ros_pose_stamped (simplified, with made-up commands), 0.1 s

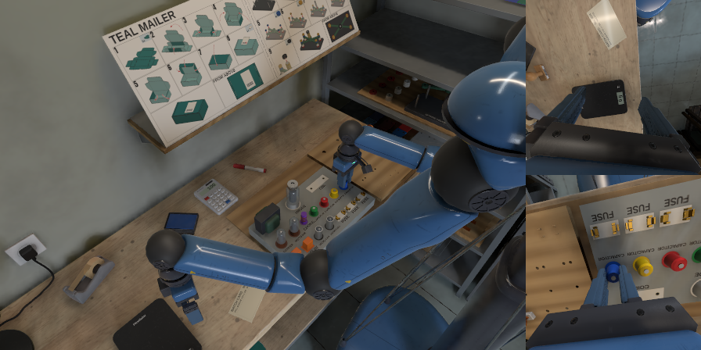R 425 -164 898, 0 0 -100, 17 99 0, 23. L 500 495 1046, 0 0 -100, -86 50 0, 94. Base. Camera 85 670 1880, 44 -52 -73, -80 -59 -7
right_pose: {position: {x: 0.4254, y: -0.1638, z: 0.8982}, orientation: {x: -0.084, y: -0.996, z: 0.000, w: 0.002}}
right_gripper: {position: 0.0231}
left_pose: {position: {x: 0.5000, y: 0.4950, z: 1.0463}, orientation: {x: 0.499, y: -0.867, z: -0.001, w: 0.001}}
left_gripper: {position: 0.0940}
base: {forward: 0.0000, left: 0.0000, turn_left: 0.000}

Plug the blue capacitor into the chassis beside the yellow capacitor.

right_pose: {position: {x: 0.4255, y: -0.1638, z: 0.8875}, orientation: {x: -0.084, y: -0.996, z: -0.001, w: 0.001}}
right_gripper: {position: 0.0002}
left_pose: {position: {x: 0.5006, y: 0.4949, z: 1.0459}, orientation: {x: 0.499, y: -0.867, z: -0.001, w: 0.002}}
base: {forward: -0.0001, left: 0.0000, turn_left: 0.000}
